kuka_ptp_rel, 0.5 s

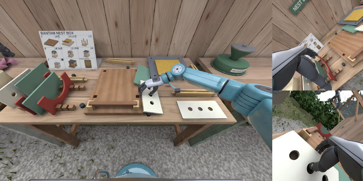R joints 79 33 -85 75 130 -51 -75, 527 -57 49, 1 33 -94, -4 94 33, 40, tips 15 19 124, 24 74 125, 6 74 125. L joints 36 100 13 120 100 -89 32, 373 399 358, 0 0 -100, -100 0 0, 96, tips 15 12 123, 23 -106 124, 6 -106 125. Torso joints 289. Base. Head 0 48. Camera 154 0 492, 67 0 -74, 0 -100 0

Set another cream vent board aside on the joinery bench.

R: PTP_REL {A1 6.83, A2 2.18, A3 0.83, A4 4.81, A5 -0.04, A6 -2.46, A7 7.74}
R: GRIP(25.1)
L: PTP_REL {A1 -0.07, A2 0.12, A3 0.07, A4 -0.05, A5 0.09, A6 0.07, A7 -0.03}
